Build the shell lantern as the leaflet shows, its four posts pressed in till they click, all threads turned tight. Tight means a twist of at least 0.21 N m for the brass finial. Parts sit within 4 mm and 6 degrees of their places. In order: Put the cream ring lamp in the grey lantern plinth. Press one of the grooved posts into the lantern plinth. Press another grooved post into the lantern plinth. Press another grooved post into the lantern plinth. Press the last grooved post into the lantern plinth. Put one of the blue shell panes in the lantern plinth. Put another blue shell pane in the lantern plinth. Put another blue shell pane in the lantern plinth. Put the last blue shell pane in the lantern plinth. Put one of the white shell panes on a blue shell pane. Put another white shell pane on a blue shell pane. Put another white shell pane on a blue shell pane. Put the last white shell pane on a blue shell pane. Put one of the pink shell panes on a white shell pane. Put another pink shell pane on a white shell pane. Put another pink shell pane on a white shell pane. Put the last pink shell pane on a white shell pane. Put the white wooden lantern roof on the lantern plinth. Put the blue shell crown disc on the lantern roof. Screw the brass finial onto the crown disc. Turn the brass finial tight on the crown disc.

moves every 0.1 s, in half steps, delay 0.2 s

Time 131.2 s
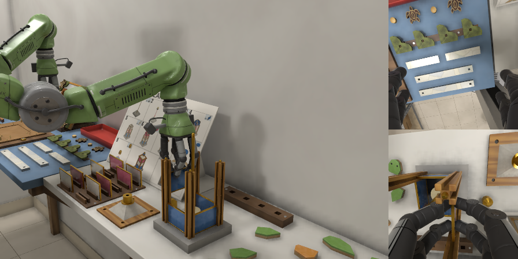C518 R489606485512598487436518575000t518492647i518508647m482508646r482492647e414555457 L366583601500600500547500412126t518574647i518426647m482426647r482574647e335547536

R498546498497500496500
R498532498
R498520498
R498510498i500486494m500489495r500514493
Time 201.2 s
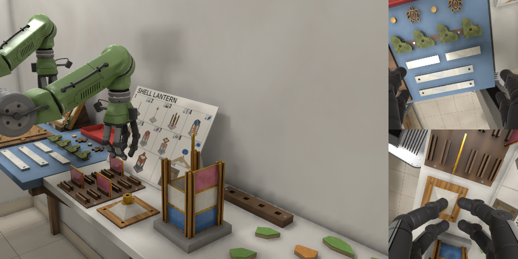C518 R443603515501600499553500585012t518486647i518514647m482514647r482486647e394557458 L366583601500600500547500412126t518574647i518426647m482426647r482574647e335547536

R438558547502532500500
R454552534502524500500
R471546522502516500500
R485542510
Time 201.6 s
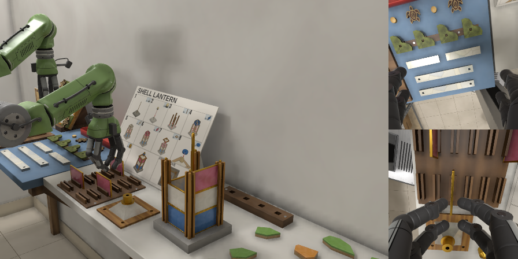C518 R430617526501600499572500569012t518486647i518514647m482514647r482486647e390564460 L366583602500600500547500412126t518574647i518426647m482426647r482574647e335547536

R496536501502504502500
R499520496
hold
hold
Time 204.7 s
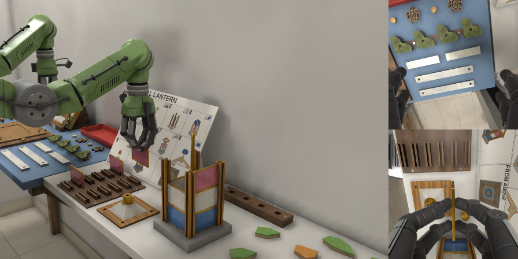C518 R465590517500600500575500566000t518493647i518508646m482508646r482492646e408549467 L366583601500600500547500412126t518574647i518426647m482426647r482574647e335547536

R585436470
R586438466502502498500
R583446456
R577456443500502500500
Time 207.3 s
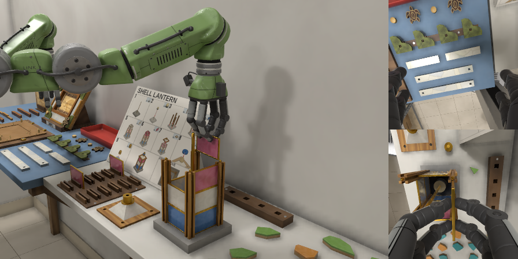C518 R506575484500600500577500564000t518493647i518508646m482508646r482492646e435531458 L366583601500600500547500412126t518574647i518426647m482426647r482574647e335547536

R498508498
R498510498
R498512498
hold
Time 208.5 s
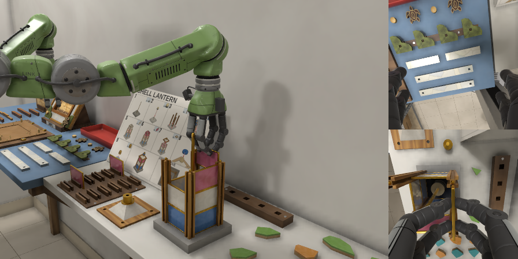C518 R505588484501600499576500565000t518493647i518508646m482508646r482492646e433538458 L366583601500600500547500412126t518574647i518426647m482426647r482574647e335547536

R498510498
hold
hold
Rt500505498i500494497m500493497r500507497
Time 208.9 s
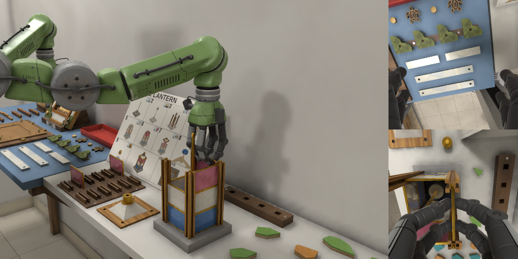C518 R505591484501600500576499565001t518492647i518509646m482508647r482492647e433540458 L366583601500600500547500412126t518574647i518426647m482426647r482574647e335547536

Rt500499500i500499500m500499500r500501500
Ri500501500m500501500r500499500
Rt500498500i500501500m500501500r500498500
Rt500498500i500502500m500502500r500498500
Rt500497500i500503500m500503500r500497500
Rt500496500i500505500m500504500r500496500
Ri500503500
hold
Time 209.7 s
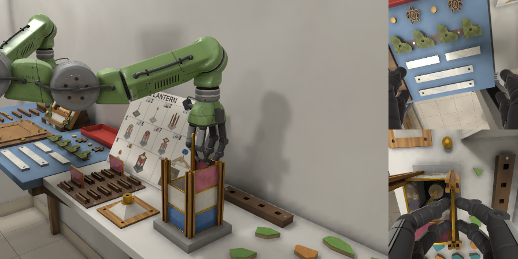C518 R505591484501600499576500565009t518488647i518512647m482512647r482488647e433540458 L366583601500600500547500412126t518574647i518426647m482426647r482574647e335547536

hold
R498490498m500501500
R498476498
R500470500
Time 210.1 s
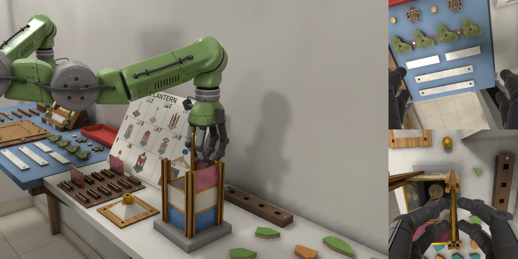C518 R505590484501600499576499565012t518486647i518514647m482514647r482486647e433540458 L366583601500600500547500412126t518574647i518426647m482426647r482574647e335547536

R503472504
R507476509
R514478516500496500500
R513484524500490500500
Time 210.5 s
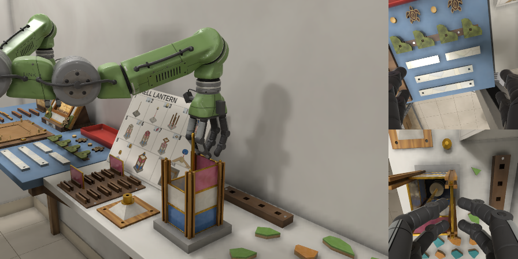C518 R507585485501600500576499565012t518486647i518514647m482514647r482486647e435537459 L366583601500600500547500412126t518574647i518426647m482426647r482574647e335547536

R509490533500480500500
R501494540500472500500
R498496545500466500500
R490500546500462500500
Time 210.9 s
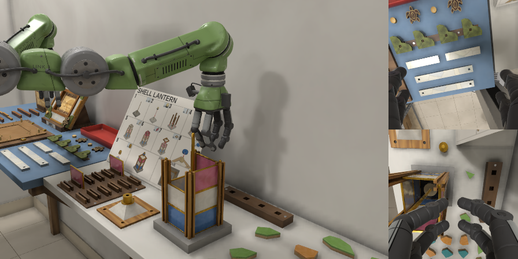C518 R509583492501600499567500574012t518486647i518514647m482514647r482486647e438532463 L366583601500600500547500412126t518574647i518426647m482426647r482574647e335547536

R486502542502460500500
R479506539502462500500
R475508536500462498500
R468512531500462500500
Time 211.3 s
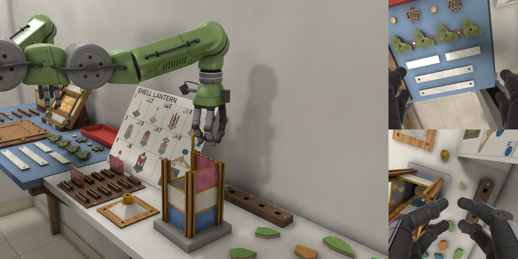C518 R506584503501600500540500591012t518486647i518514647m482514647r482486647e437531467 L366583601500600500547500412126t518574647i518426647m482426647r482574647e335547536

R463514527500460500500e477508511
R462514529502460500500e477510509
R459516528500462500500e477510509 Le502502502
R459516528500462500500
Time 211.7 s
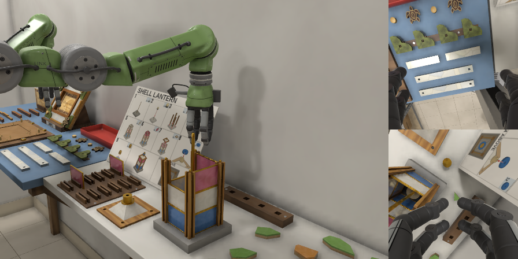C518 R500586509501600500516500599012t518486647i518514647m482514647r482486647e432533470 L366583601500600500547500412126t518574647i518426647m482426647r482574647e335547536

R461516527500462500500
R462516529500462502500
R462514529500462500500
R461516527500460500500
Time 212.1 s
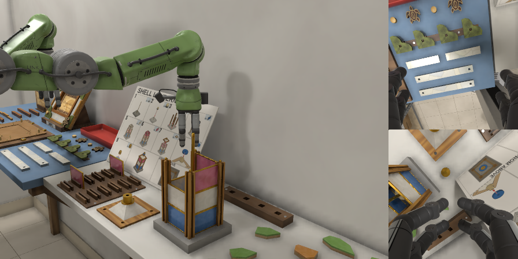C518 R492590515501600500488500599012t518486647i518514647m482514647r482486647e427536472 L366583601500600500547500412126t518574647i518426647m482426647r482574647e335547536

R461514527500460500500
R461512527500462500500
R459516528500462500500
R461516527502462502500
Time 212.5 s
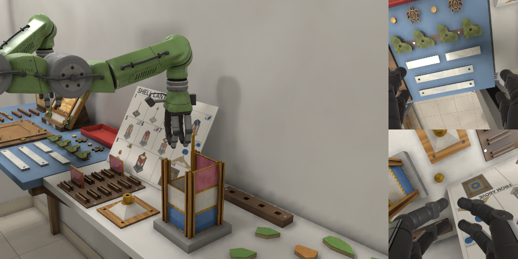C518 R483594522501600500457501590012t518486647i518514647m482514647r482486647e422538474 L366583601500600500547500412126t518574647i518426647m482426647r482574647e335547536

R461514527500462502500
R463514527500462500500
R461516527500462500500
R461516527500460500500
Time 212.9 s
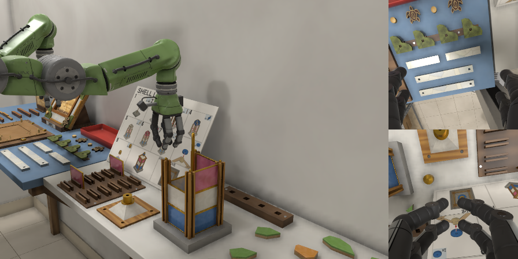C518 R475597529501600500433500574012t518486647i518514647m482514647r482486647e418540476 L366583601500600500547500412126t518574647i518426647m482426647r482574647e335547536

R461514527500460500500
R461514527502462500500
R461514527502462500500
R461514527500462500500
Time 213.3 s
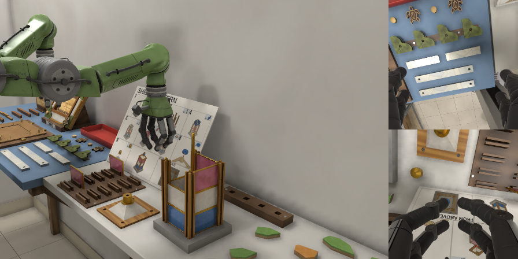C518 R467601535501600500415500552012t518486647i518514647m482514647r482486647e414541478 L366583602500600500547500412126t518574647i518426647m482426647r482574647e335547536

R461516527500462502500
R463516527500462502500
R461516527500460500500
R461514527502460500500
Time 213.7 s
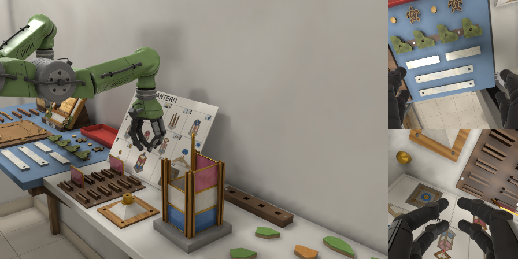C518 R460604541500600500405500530012t518486647i518514647m482514647r482486647e411542480 L366583601500600500547500412126t518574647i518426647m482426647r482574647e335547536

R461514527502462500500
R461514527500462500500
R463514527500462500500
R463514527500462500500
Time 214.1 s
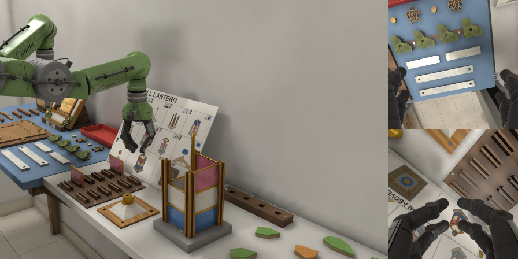C518 R452607547500600500400500501012t518486647i518514647m482514647r482486647e408542483 L366583601500600500547500412126t518574647i518426647m482426647r482574647e335547536

R463514527502462500500
R461514527502460500500
R461514525502460500500
R470510520500470500500
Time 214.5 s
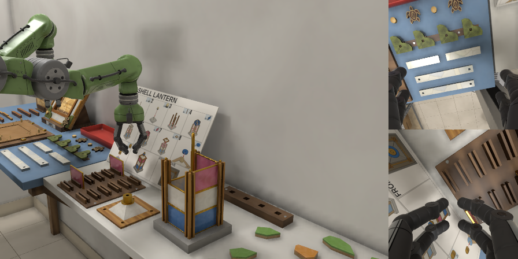C518 R444611554500600500404500473012t518486647i518514647m482514647r482486647e405542487 L366583602500600500547500412126t518574647i518426647m482426647r482574647e335547536

R485506508500486502500
hold
hold
hold
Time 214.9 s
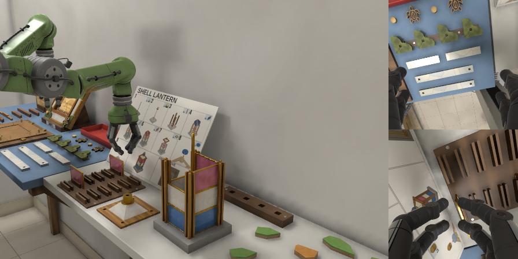C518 R440613557499600500408499460012t518486647i518514647m482514647r482486647e404542489 L366583602500600500547500412126t518574647i518426647m482426647r482574647e335547536

hold
hold
R499498496
hold
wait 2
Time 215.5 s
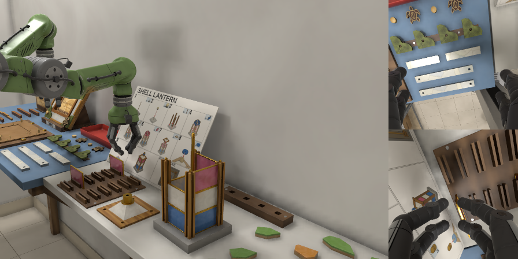C518 R440613556499600500408499460012t518486647i518514647m482514647r482486647e404542488 L366583602500600500547500412126t518574647i518426647m482426647r482574647e335547536

R485504508500484500500
R469510522500468500500
R461514527500462498500
R465516525502466500500
R472522518500474500500
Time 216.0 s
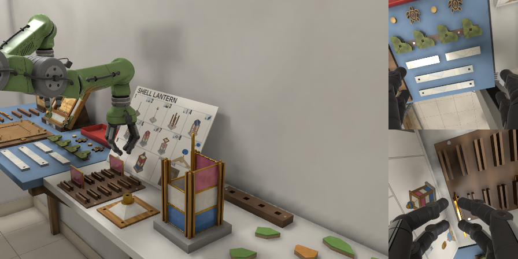C518 R436615560500600500417500444012t518486647i518514647m482514647r482486647e402541491 L366583601500600500547500412126t518574647i518426647m482426647r482574647e335547536

R481524511500482500500
R490530503502490500500
R496532499502496500500
R500520498
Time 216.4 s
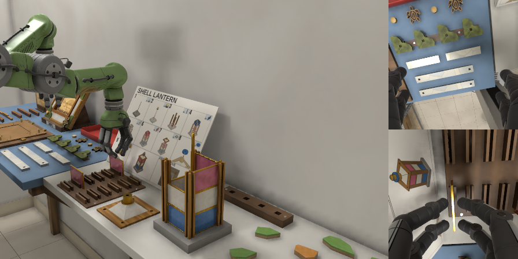C518 R431620564499600500426499433012t518486647i518514647m482514647r482486647e401541494 L366583602500600500547500412126t518574647i518426647m482426647r482574647e335547536

hold
hold
hold
Rt500506500i500495500m500494500r500506500
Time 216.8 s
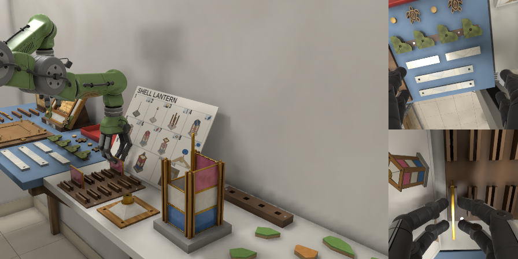C518 R431623564500600500426500432012t518486647i518514647m482514647r482486647e401542495 L366583602500600500547500412126t518574647i518426647m482426647r482574647e335547536

hold
Rt500506500i500495500m500494500r500506500
Rt500505500i500495500m500494500r500506500
R499490496t500502499i500497499m500497499r500503499
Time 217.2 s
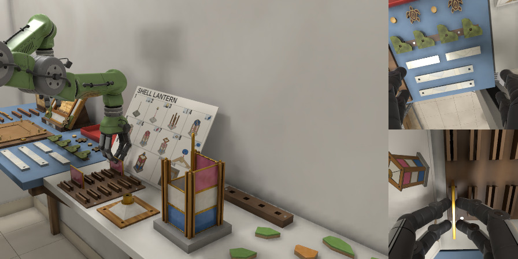C518 R431623564500600500426500433003t518491647i518510647m482510647r482491647e401542495 L366583602500600500547500412126t518574647i518426647m482426647r482574647e335547536

R497478496t500505497i500492496m500492496r500508496
R501468494t500508495i500487493m500487493r500512493
R504464487t500510495i500487494m500486493r500514493
R512464472r500513494
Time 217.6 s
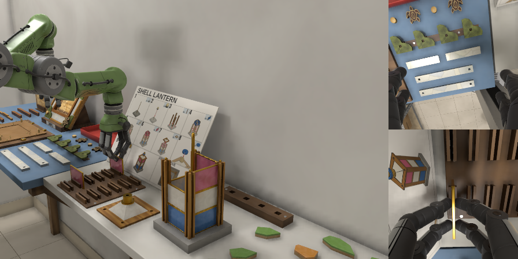C518 R431619564500600500426500432000t518493646i518508646m482508647r482492647e401541494 L366583602500600500547500412126t518574647i518426647m482426647r482574647e335547536

R522462457
R534458439t500509496
R542452426
R546448419
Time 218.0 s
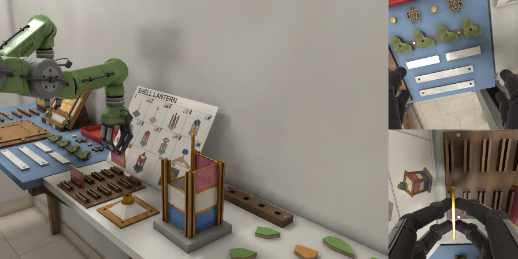C518 R437610554500600501426500433000t518493646i518508646m482508647r482492646e401543486 L366583602500600500547500412126t518574647i518426647m482426647r482574647e335547536

R547448417498502500500
R547448417
R547446417
R547446419
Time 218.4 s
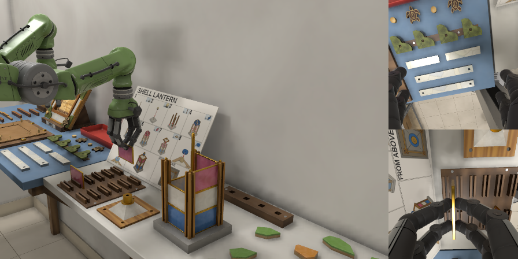C518 R447599537500600501426500433000t518493646i518508646m482508647r482492646e402543475 L366583601500600500547500412126t518574647i518426647m482426647r482574647e335547536

R547448417498502500500
R547448417
R547448417
R547446417
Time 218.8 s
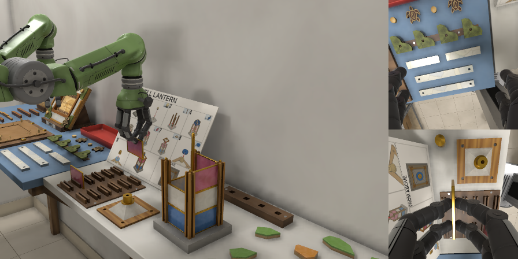C518 R456590522500600501425500434000t518493646i518508646m482508647r482492646e404539466 L366583601500600500547500412126t518574647i518426647m482426647r482574647e335547536

R545448417
R547448417498502500500e519478475
R547448417e523482477 Le500502502
R549454417
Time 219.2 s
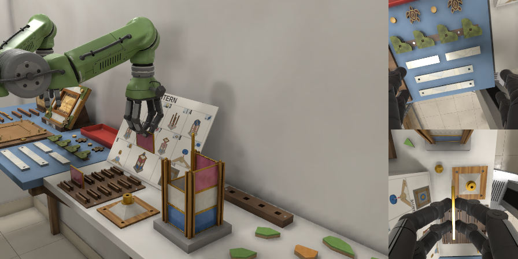C518 R466579505500600501425500434000t518493646i518508646m482508647r482492646e406534459 L366583601500600500547500412126t518574647i518426647m482426647r482574647e335547536

R551462414e525484476
R550476410e527494474
R552490408500502500500
R549498415
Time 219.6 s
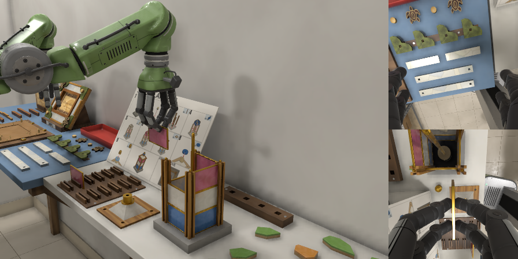C518 R478571485500600500424500435000t518493646i518508646m482508646r482492646e411531454 L366583601500600500547500412126t518574647i518426647m482426647r482574647e335548536

R540504426
R529506444
R519510463
R509512479
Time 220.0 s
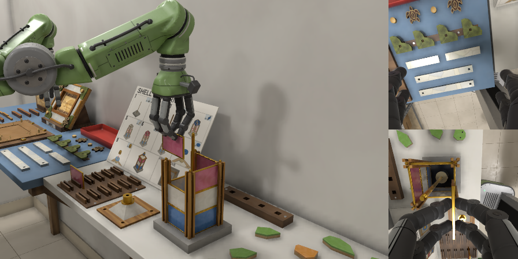C518 R486572472499600501424500435000t518493646i518508646m482508646r482492646e415530449 L366583601500600500547500412126t518574647i518426647m482426647r482574647e335547536

R503516492
R497514496
hold
R498500500e500494500
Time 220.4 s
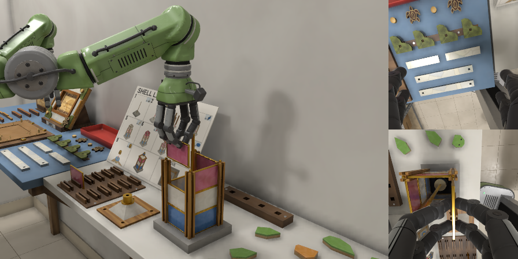C518 R487575469499600500424500435000t518493646i518508646m482508646r482492646e416532448 L366583601500600500547500412126t518574647i518426647m482426647r482574647e335547536

hold
hold
hold
R498498498
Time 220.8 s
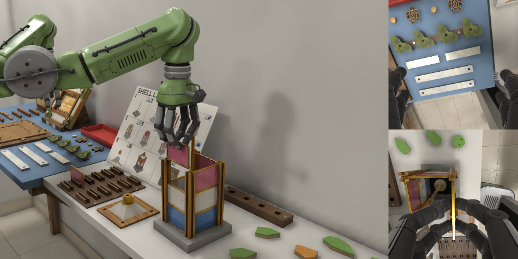C518 R488575469500600500424500435000t518493646i518508646m482508646r482492646e416532448 L366583601500600500547500412126t518574647i518426647m482426647r482574647e335547536

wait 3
R496502499
R495504497500500502500
R495508497
R498510498
R498512500
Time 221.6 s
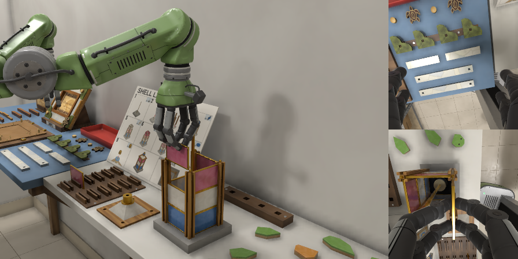C518 R487576469499600500424499435000t518493646i518508646m482508646r482492646e416532448 L366583601500600500547500412126t518574647i518426647m482426647r482574647e335547536

R498512500
R498508498
hold
hold
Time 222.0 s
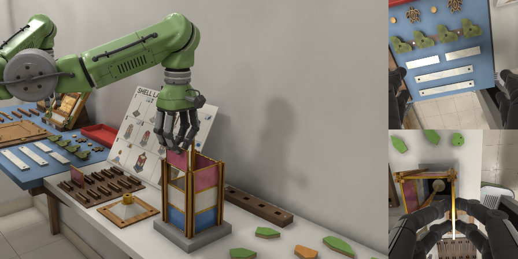C518 R487579469499600500424499435000t518493646i518508646m482508646r482492646e416534448 L366583601500600500547500412126t518574647i518426647m482426647r482574647e335547536

hold
R498522498
R498544498
R498550498
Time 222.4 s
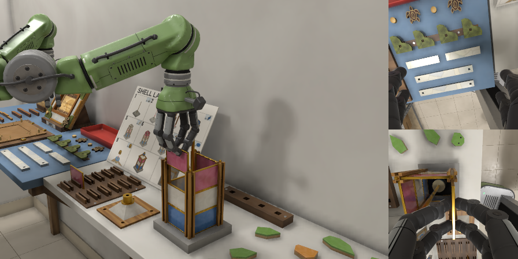C518 R487582469499600500424499435000t518493646i518508646m482508646r482492646e416535448 L366583601500600500547500412126t518574647i518426647m482426647r482574647e335547536

R498542500
R498530500
R496520499
R496510499
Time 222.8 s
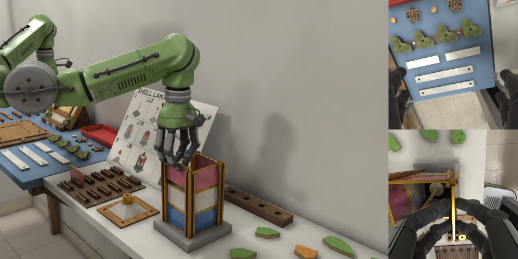C518 R487590469498600500424499435000t518493646i518508646m482508646r482492646e415540448 L366583601500600500547500412126t518574647i518426647m482426647r482574647e335547536

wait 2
Rt500506497i500491496m500490495r500510495
Rt500502499i500497499m500497499r500503499
Rt500499500i500501500m500501500r500499500
Rt500499500i500501500m500501500r500499500
Rt500498500i500502500m500502500r500498500
Rt500498500i500502500m500502500r500498500
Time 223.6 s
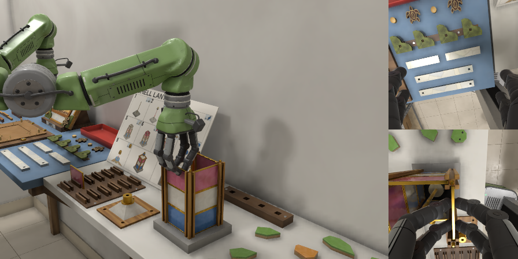C518 R487591469499600500424499435002t518491647i518509646m482509647r482491647e415541448 L366583601500600500547500412126t518574647i518426647m482426647r482574647e335547536

Rt500496500i500504500m500504500r500496500
Rm500504500
hold
hold
